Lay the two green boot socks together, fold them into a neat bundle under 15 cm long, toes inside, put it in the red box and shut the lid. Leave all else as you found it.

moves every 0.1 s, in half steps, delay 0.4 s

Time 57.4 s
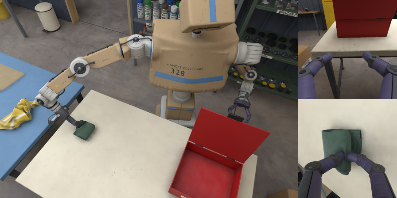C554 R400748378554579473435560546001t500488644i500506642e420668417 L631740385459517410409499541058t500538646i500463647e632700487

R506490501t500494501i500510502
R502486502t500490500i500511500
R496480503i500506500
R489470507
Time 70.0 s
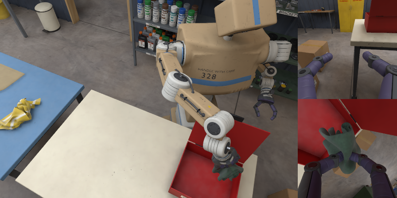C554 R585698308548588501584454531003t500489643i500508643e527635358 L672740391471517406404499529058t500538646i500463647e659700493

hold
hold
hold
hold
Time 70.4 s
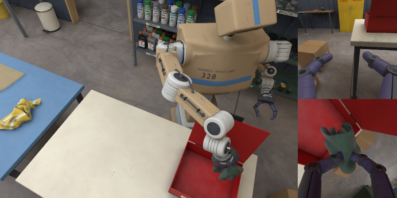C554 R585698308548588501584454531003t500489643i500508643e527635358 L672740391471517406404499529058t500538646i500463647e659700493

hold
hold
hold
hold
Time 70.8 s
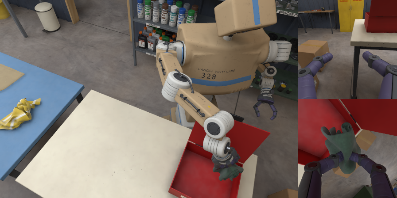C554 R585698308548588501584454531003t500489643i500508643e527635358 L672740391471517406404499529058t500538646i500463647e659700493

hold
hold
hold
hold
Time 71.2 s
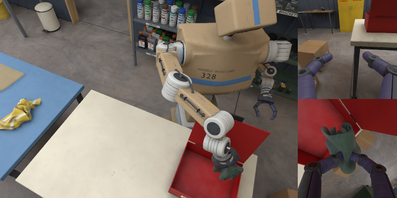C554 R585698308548588501584454531003t500489643i500508643e527635358 L672740391471517406404499529058t500538646i500463647e659700493

hold
hold
hold
R499512504
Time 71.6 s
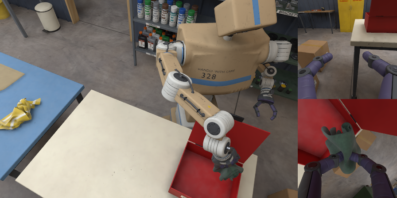C554 R585698308548588501584454531003t500489643i500508643e527635358 L672740391471517406404499529058t500538646i500463647e659700493

R501530504500498500500
R501556504500496500500
R501578506500496498500
R501592506498496498500
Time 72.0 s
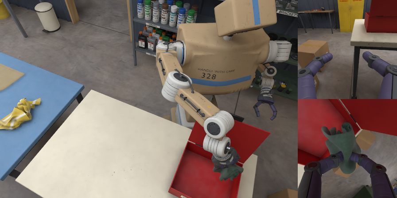C554 R585699308548588501584454531003t500489643i500508643e527636358 L672740391471517406404499529058t500538646i500463647e659700493

R503590504498496498500
R499588504498496500500
R494580501498496500500
R486572498
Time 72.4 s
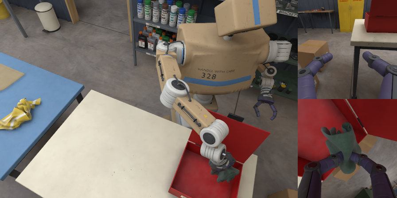C554 R586715308548588502582454533003t500489643i500508643e525646356 L672740391471517406404499529058t500538646i500463647e659700493

R478562495
R473554492
R469548488
R467542488
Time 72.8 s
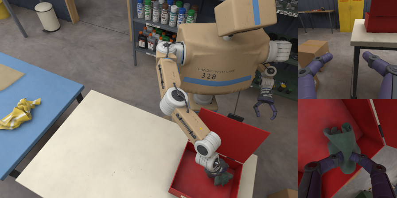C554 R585734308548587504581454536003t500489643i500508643e527657355 L672740391471517406404499529058t500538646i500463647e659700493

R463538487
R465528487
R471520490
R479514493
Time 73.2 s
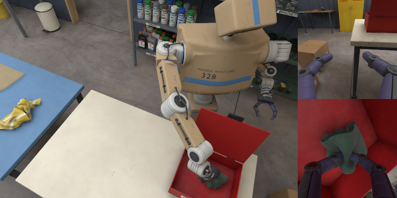C554 R578746305549587503581454536003t500489643i500508643e529665356 L672740391471517406404499529058t500538646i500463647e659700493

R486508498t500525486i500465477
R494504501t500518491i500474485
R499502504t500502499i500495498
R501500504t500491502i500510502
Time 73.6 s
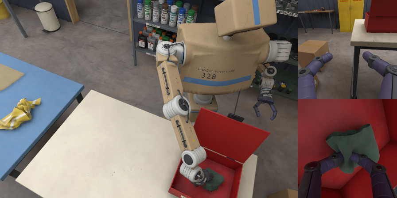C554 R572750303549587503581453536003t500489643i500508643e532670357 L672740391471517406404499529058t500538646i500463647e659700493

R501498504t500489503i500512503
Rt500486502i500515503
R497496504t500491501i500514502
R492494501t500492500i500514501
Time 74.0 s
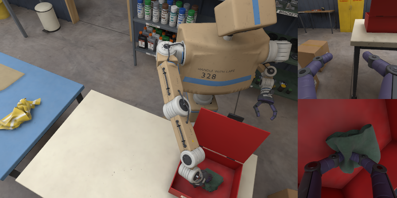C554 R572750303549587503581454536008t500487644i500512644e532670357 L672740391471517406404499529058t500538646i500463647e659700493

R488494498t500491500i500513500
R486494496t500491500i500510500
R484494496
R488488500t500499500i500499499
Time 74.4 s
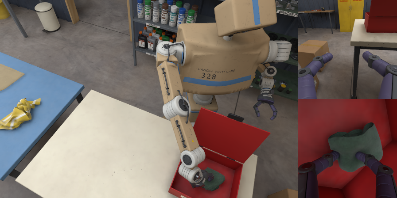C554 R571750302549587503581454536036t500475646i500527647e531670357 L672740391471517406404499529058t500538646i500463647e659700493

R492478501t500515497i500477495
R494464501t500528491i500460486
R492450501t500532487i500456480
R494438501t500523490i500470485
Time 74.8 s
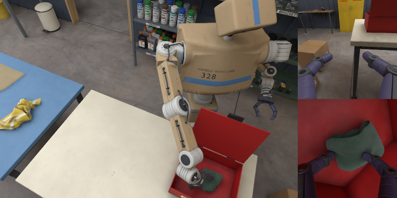C554 R569749301548587503581454536052t500468646i500536647e530669357 L672740391471517406404499529058t500538646i500463647e659700493

R497426504t500482507i500522510
R501418506
R505414507
R509412507
